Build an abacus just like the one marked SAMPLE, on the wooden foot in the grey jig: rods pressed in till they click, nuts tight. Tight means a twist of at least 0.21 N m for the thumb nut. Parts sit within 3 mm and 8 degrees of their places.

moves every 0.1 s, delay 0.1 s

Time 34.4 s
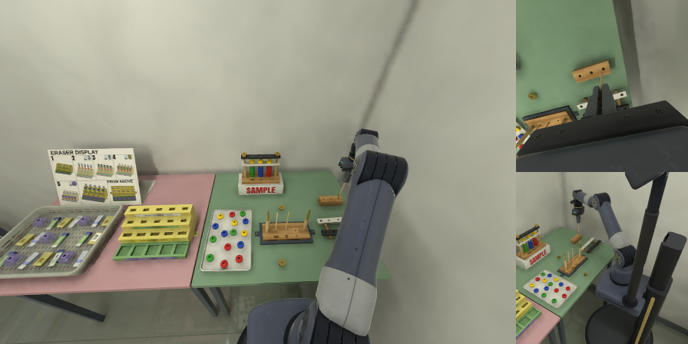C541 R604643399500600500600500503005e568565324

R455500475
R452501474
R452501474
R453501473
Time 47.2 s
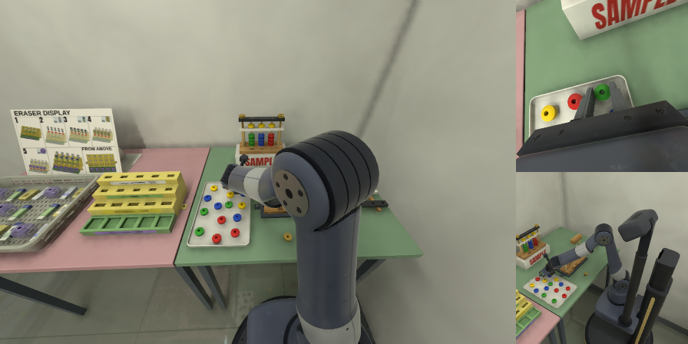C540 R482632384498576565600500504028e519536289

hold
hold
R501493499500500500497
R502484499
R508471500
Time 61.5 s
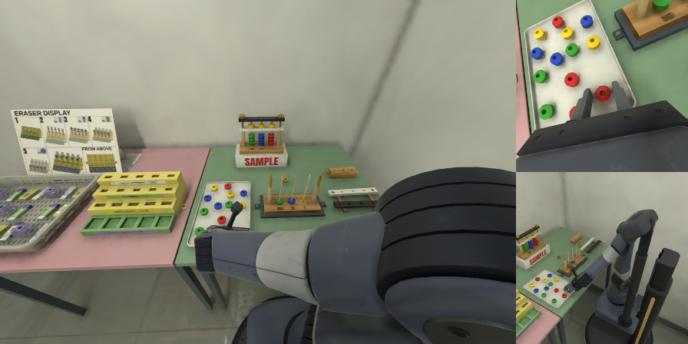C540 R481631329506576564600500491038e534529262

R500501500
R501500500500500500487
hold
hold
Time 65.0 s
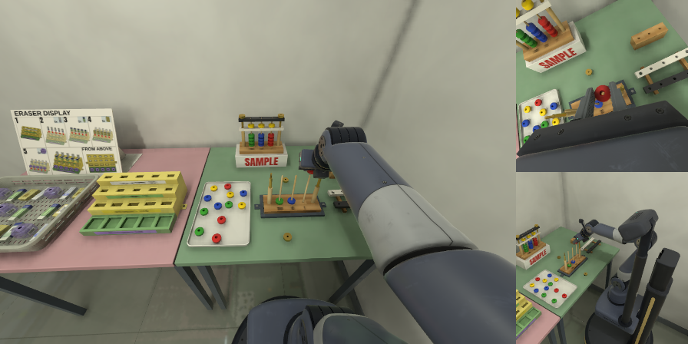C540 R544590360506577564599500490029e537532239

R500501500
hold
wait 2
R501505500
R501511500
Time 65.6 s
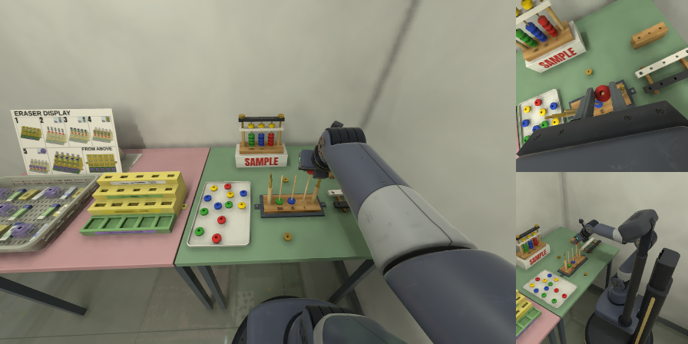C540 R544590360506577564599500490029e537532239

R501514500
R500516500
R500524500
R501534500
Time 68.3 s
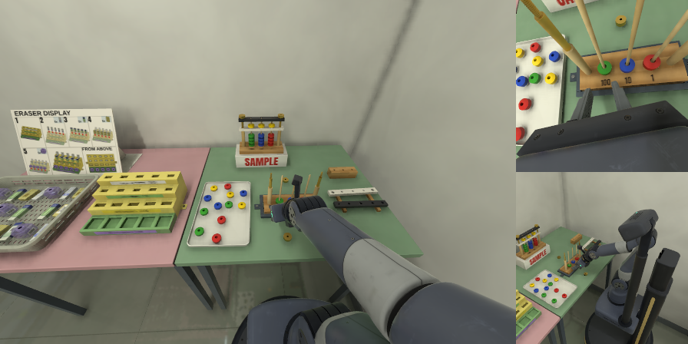C540 R518623345485576563597499524037e543532239

R454498506500480500500
R455498510499481500500
R456498514499481501500
R456498517500480501500
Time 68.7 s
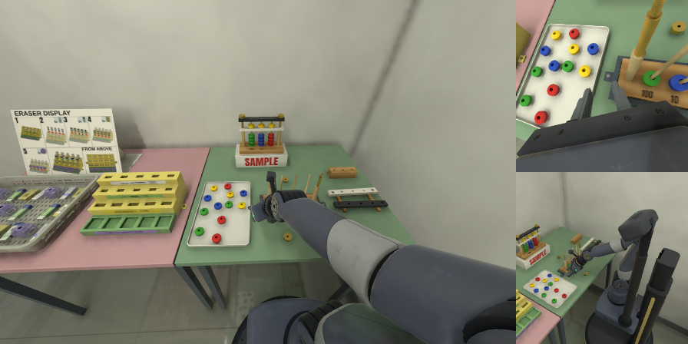C540 R498623347468577556586499551037e542530249

R457498520501480501500
R459498520500482500500
R462498519500483500500
R472498514500487501500
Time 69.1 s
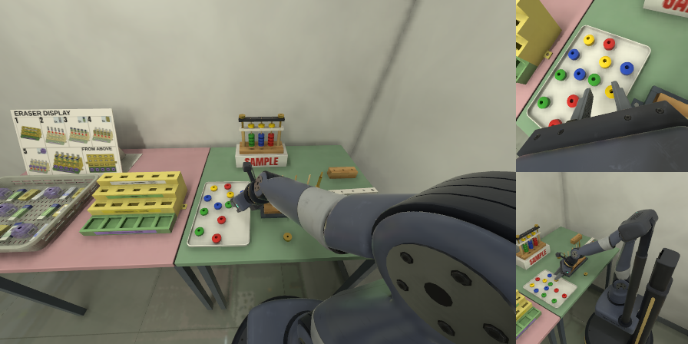C540 R480622355454577545569499572037e536529265

R483499509500492501500
R492499504
R498499501
hold
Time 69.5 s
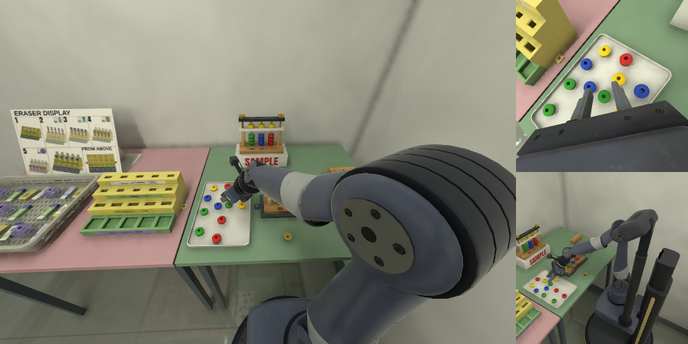C540 R471622359448577538559500581037e532530272

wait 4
R501499500
hold
hold
hold
R501506499
R501512498
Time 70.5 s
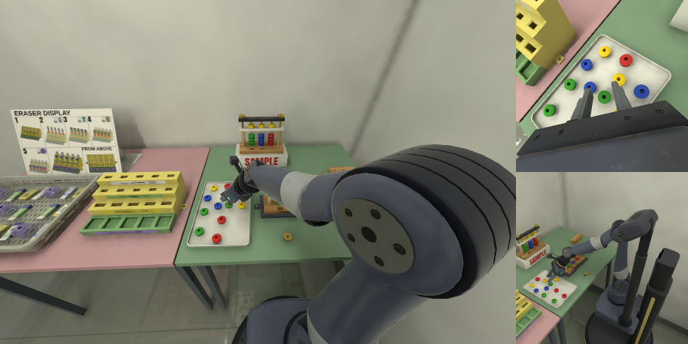C540 R471622359448576538559500581037e532530272

R501518497
R501521498
R501517499
R501510499
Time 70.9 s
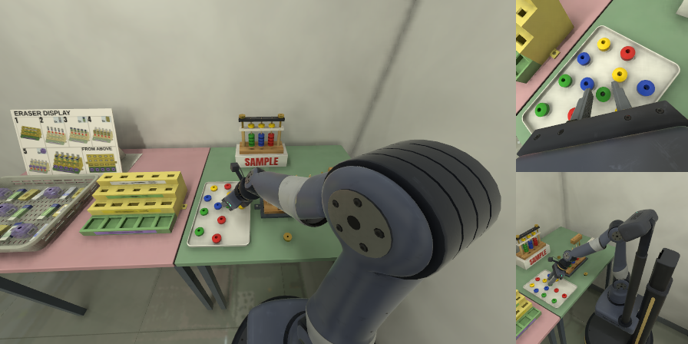C540 R471629358448576538559500581037e530531276

R501504499
R500501500
hold
R500499500500499500488
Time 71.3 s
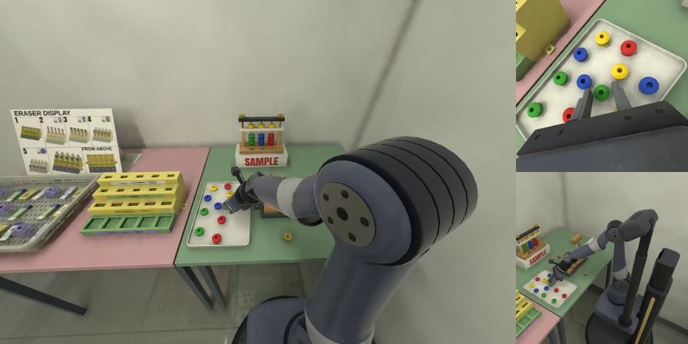C540 R471632358448576538559500581037e529531278

hold
R501500500
hold
hold
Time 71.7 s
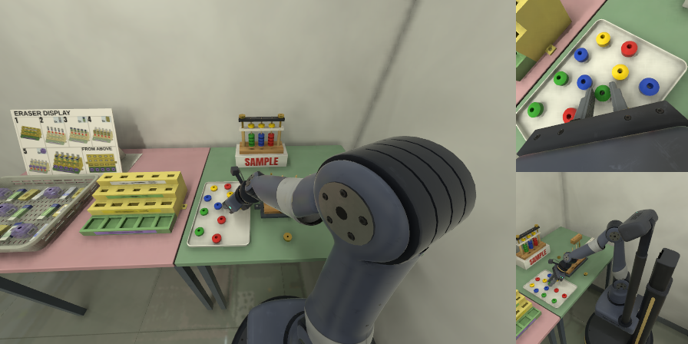C540 R471632358448576538558500581029e529531278

R501500499500500500495
hold
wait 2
R501492500
R503483499500501500500
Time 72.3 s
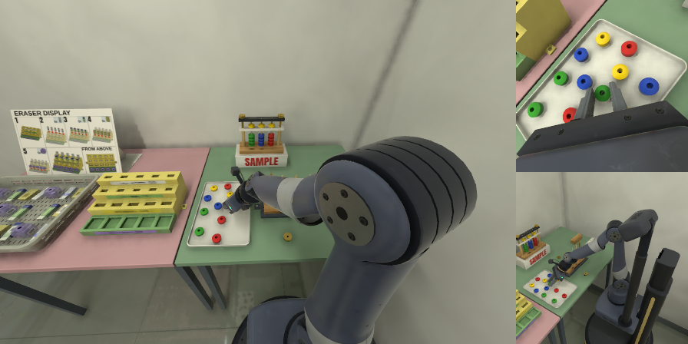C540 R471632358447576538558500581029e529531278

R511471497500505500500
R521463494500509500500
R531459491500513500500
R537461490500515500500
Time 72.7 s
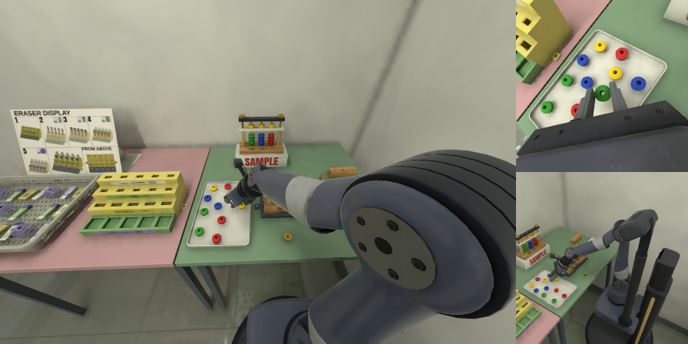C541 R476620355450576541563500577029e534530266

R540462490500516500500
R540461490500517500500
R540460489500517500500
R540462490500517500500
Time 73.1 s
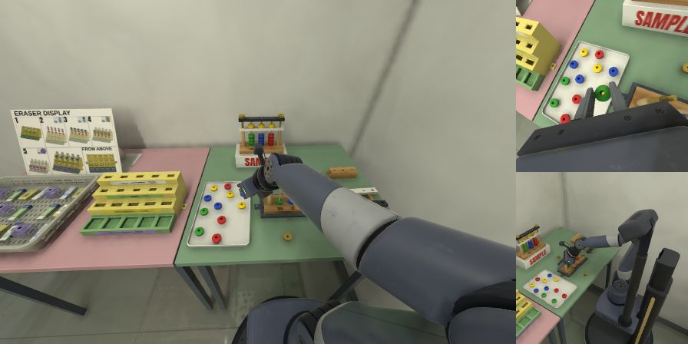C540 R492603352461576552580500560029e543531247

R542466496500518500500
R542473503499519500500
R539486514499519499500
R534497522500517499500
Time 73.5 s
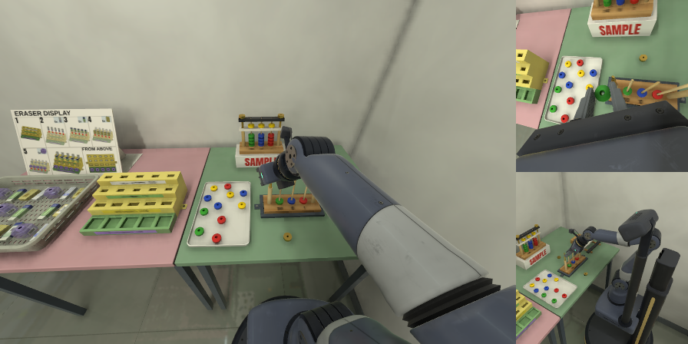C540 R510589350475576560593501537029e544534233

R524505522500513500500
R514506517500508500500
R507504510500504500500
R502502503
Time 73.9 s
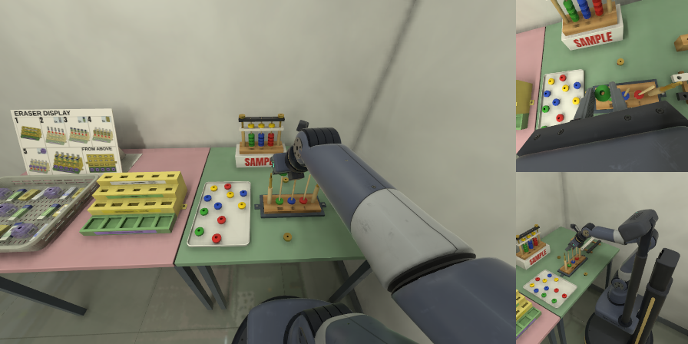C540 R521589358488576563598501518029e541532238

hold
hold
hold
hold
R500505500
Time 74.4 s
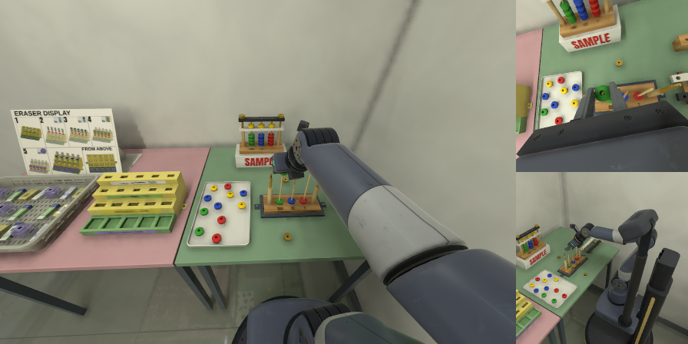C540 R521590359488576563599501517029e541532239

R499510500
R499512501
R500514501
R501521500
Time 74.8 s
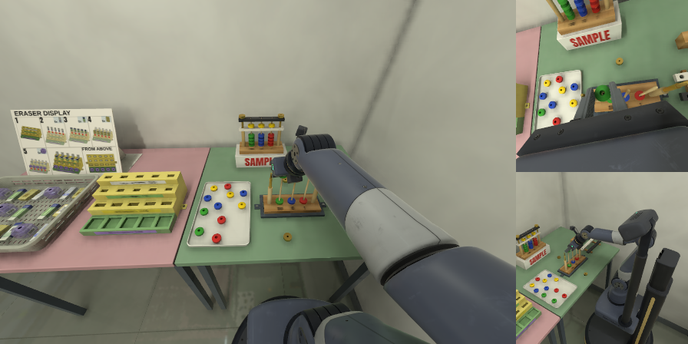C540 R521594359488576563599501517029e541532240

R501529500
R501538500
R501544500
R501541500
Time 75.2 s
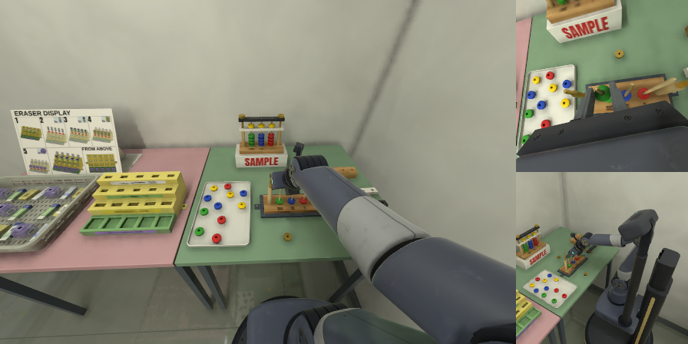C540 R521608359488576563599501517029e540531244

R501534500
R501525500
R501516500500500499510
R501507500500500499505
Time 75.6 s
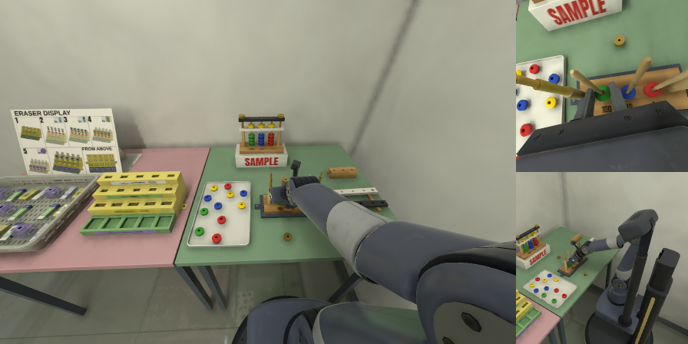C540 R521622359488576563599501517030e539530252

hold
R500500500
hold
hold
hold
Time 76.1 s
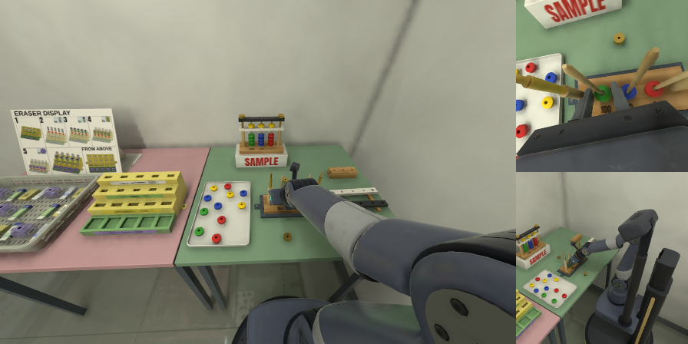C540 R521623359489577563599500517034e539530253

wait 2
R502498494
R502496486
R498493478
R491493474500501501500
R477496480500502501500
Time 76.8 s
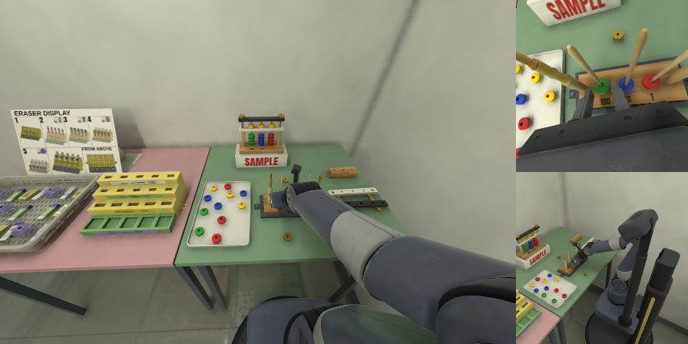C540 R521621354489576564599500517034e540530246

R463500490500503500503
R453501497500503500500
R449501499499503500500
R447502502499503500500
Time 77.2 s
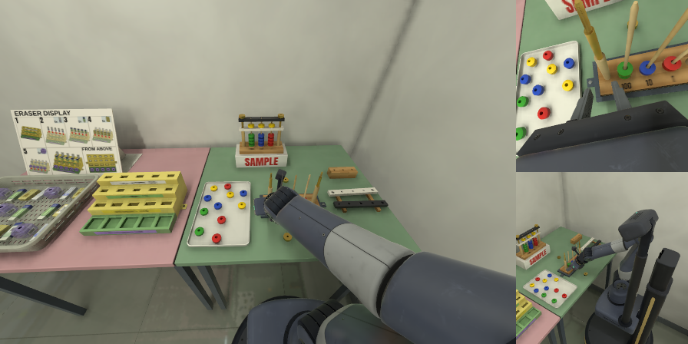C540 R506620348491576564599500513037e545531247

R448502506500503501500
R448502510500504501500
R449502513500504501500
R452502515500503501500
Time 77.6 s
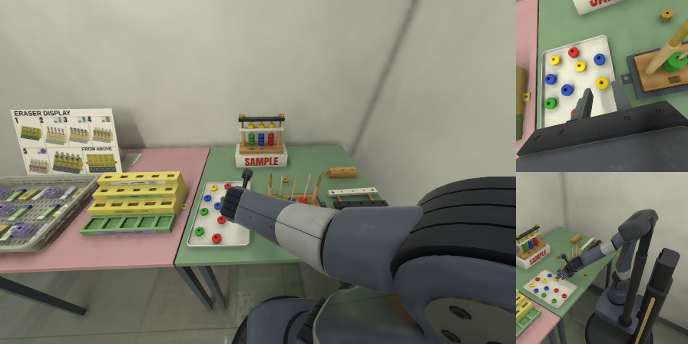C540 R486621350494576564600500509037e536529262

R456501515500502500500
R467501512500502500500
R480500507
R491499503
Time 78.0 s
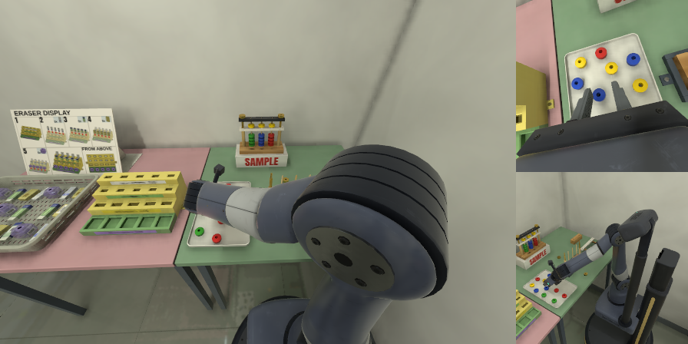C540 R465622356498576564600499503037e522532273

hold
R501500500
hold
R501500500
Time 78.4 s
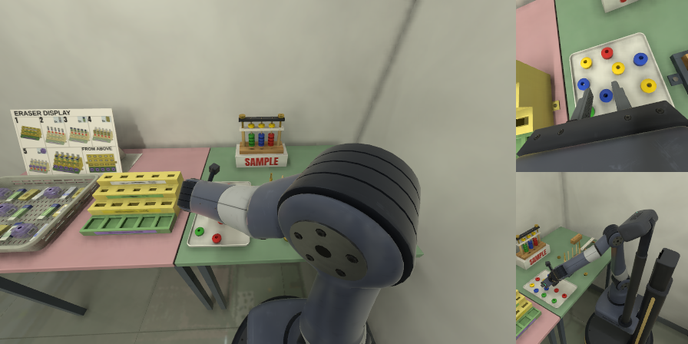C540 R462622357498576565600500503037e520532274

R501505500
R501511499
R501516500
R501519500
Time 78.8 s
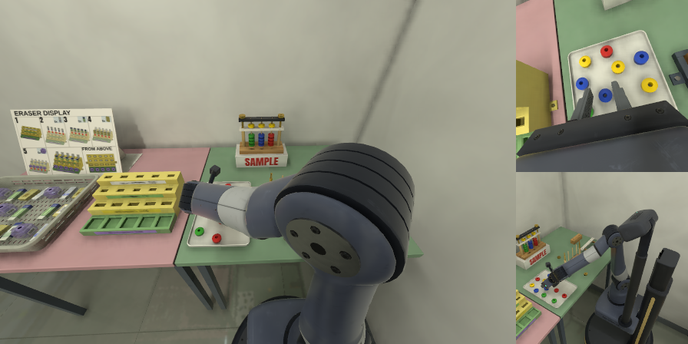C540 R462624357498576565600500503037e519533275

R501517500
R501511499
R501505499
hold
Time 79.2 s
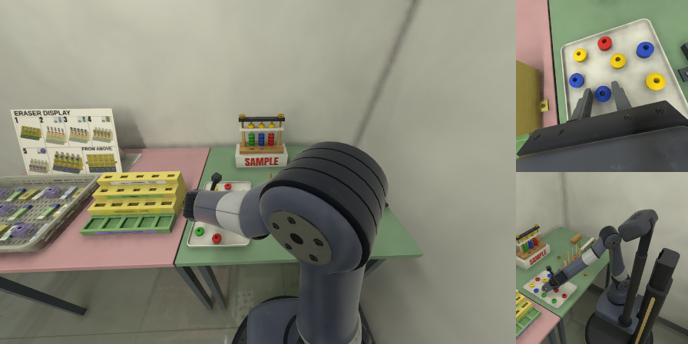C540 R462631357498576565600500503037e516534278

hold
R501499500500500500488
hold
hold
R501500500
